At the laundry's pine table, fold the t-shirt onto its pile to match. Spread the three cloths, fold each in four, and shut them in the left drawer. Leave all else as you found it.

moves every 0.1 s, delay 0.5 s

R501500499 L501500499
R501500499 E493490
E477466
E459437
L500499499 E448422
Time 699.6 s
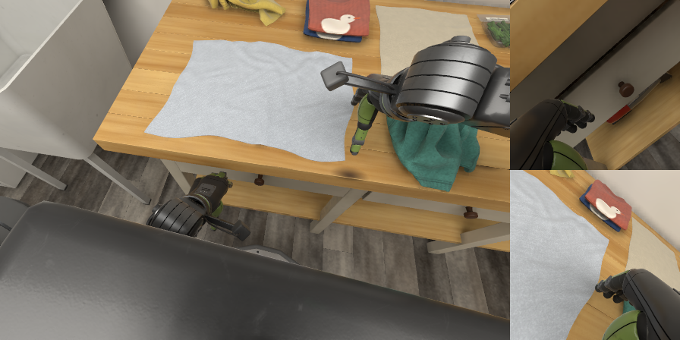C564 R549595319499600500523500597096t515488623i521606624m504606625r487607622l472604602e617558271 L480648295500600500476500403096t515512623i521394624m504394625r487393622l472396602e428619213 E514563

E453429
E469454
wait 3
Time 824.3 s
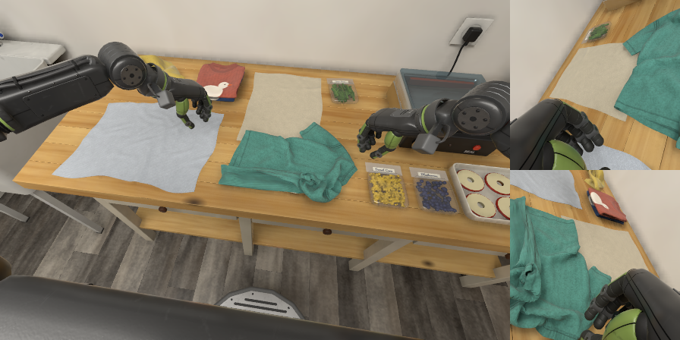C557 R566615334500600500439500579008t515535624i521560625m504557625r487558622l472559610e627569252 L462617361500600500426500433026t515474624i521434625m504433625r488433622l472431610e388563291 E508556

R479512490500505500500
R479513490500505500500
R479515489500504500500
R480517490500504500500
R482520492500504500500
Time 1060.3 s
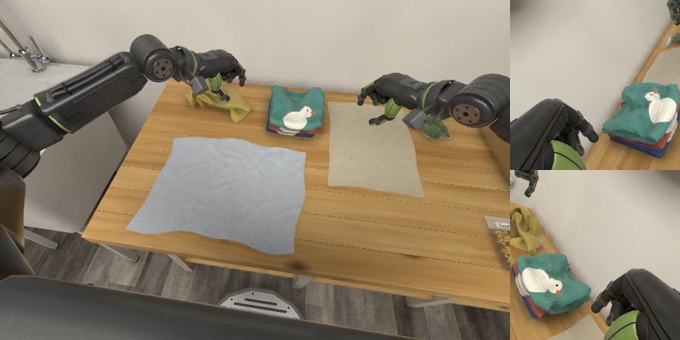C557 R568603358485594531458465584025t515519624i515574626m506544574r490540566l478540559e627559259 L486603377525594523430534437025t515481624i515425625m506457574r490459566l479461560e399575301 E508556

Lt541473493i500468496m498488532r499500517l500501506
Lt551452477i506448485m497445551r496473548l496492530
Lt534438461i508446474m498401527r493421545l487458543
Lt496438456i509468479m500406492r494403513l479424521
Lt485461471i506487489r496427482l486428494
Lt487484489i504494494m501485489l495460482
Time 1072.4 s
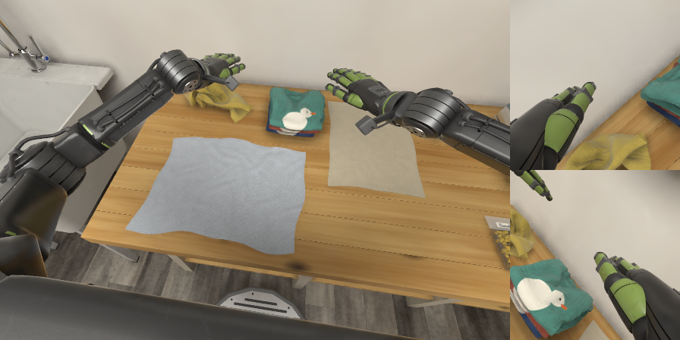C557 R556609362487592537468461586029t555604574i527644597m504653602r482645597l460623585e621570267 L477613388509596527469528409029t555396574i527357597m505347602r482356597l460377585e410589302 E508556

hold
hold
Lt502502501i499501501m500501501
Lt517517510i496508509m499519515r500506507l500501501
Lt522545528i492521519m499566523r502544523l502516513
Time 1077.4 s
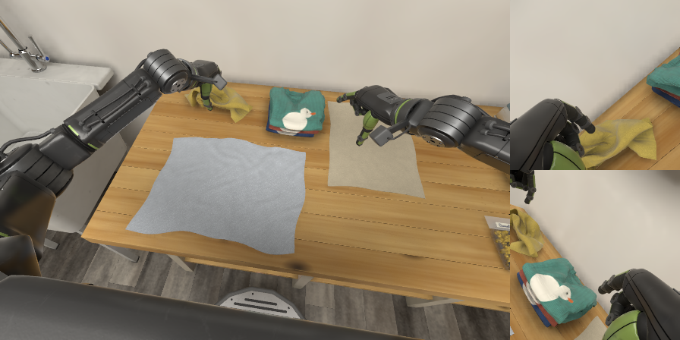C557 R558608355486593535465462586072t515488623i516606623m506543575r490540566l478539560e625567261 L472615387507597523473524407044t515493625i515412626m506457575r490460566l479461560e407588300 E508556

L508509506498496501500t500497500
L507509505498496500500t500493499i500507499m501500500
L507510504498496500500t502477494i503523493m500500497r500500497l500500498
L506510504498496500500t500501500i500498500m500500501r500501500l500500501
L505510504498496501500t499508502m500500501
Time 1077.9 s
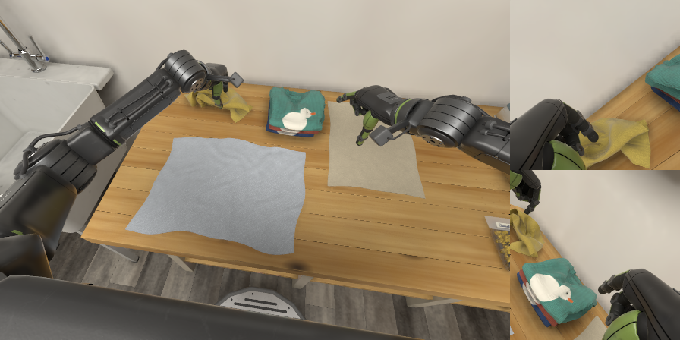C557 R558608355486593535465462586072t515488623i516606623m506543575r490540566l478539560e625567261 L477620391505598519479519404025t515481624i515426625m506457574r490460566l479461560e415589304 E508556

L504510503497496501500t499512503i498486503m500500502r500500502l500500501
L503510503497496500500
L502510503498496500500
L501511502498497500500
L500511501498497501500
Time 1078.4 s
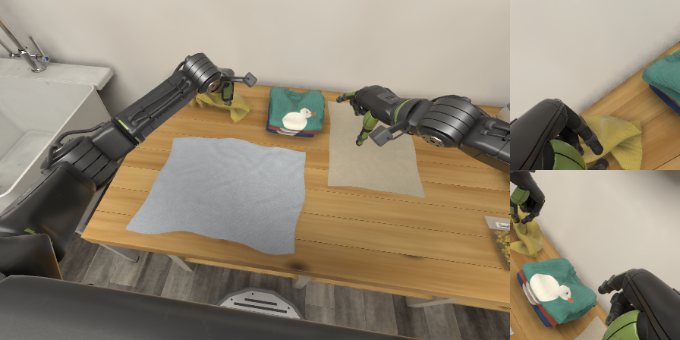C557 R558608355486593535465462586072t515488623i516606623m506543575r490540566l478539560e625567261 L481626394503599514486515402000t516465621i517443622m506456573r490460564l478461558e423590307 E508556

L500511501
L500511501499499500500
L499513501499500500500
L500513500499500500500e505499501
L500513500499500500500
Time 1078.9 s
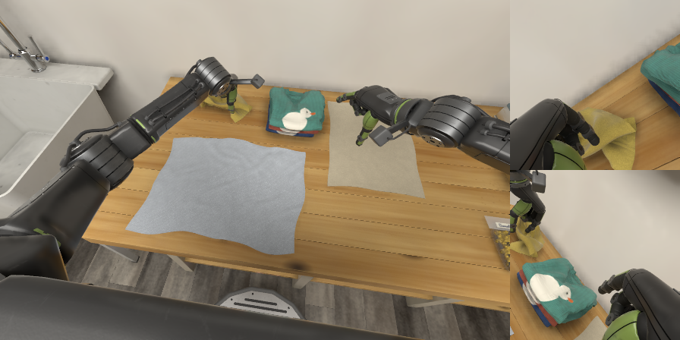C557 R558608355486593535465462586072t515488623i516606623m506543575r490540566l478539560e625567261 L483632396501600510493510401019t515477624i515430625m506456574r490460566l478461559e429591309 E508556

L499512500
L499511500499500500500
L499509499499500500500
L499506499
L499505499
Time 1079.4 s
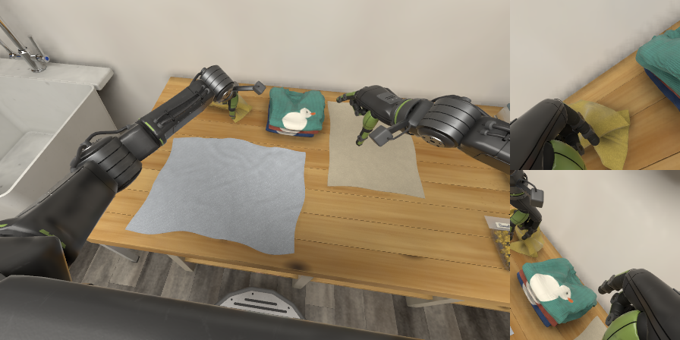C557 R558608355486593535465462586072t515488623i516606623m506543575r490540566l478539560e625567261 L483640397500600507495507400019t515477624i515430625m506456574r490460566l478461559e433592309 E508556

hold
hold
hold
hold
hold
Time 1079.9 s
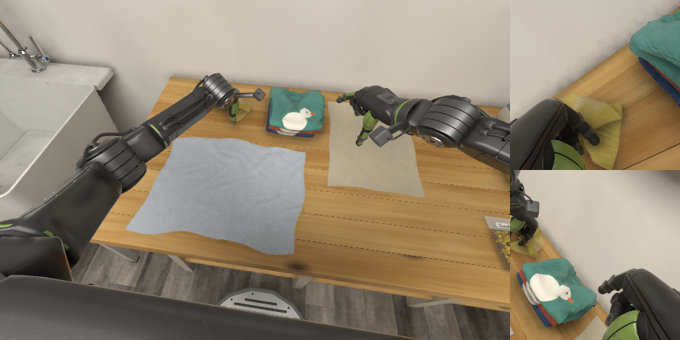C557 R558608355486593535465462586072t515488623i516606623m506543575r490540566l478539560e625567261 L483645398500600506495506400019t515477624i515430625m506456574r490460566l478461559e434593309 E508556

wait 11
Lt501500500
hold
hold
hold
hold
hold
hold
Lt501495500i500504500
Lt500495500
Lt500495500i500504500
Lt500495500i500504500
Lt500495500i500504500
Lt500495500i500505500
Lt500495500i500505500
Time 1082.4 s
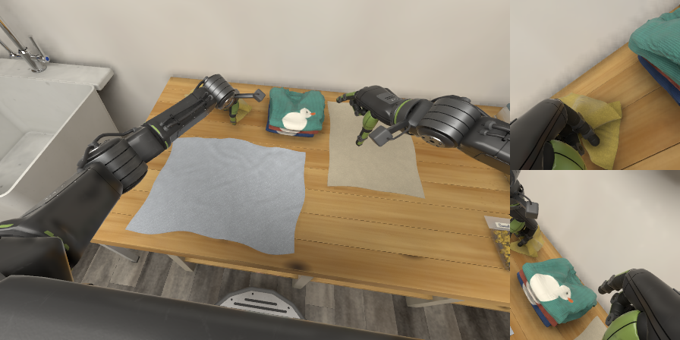C557 R558608355486593535465462586072t515488623i516606623m506543575r490540566l478539560e625567261 L483646398500600506495505400016t515475624i515431625m506456574r490460566l478461559e435593309 E508556

Lt500495500i500505500
Lt500494500i501505500
Lt500494500i501505500
Lt500494499i501505500
Lt500493499i500505500
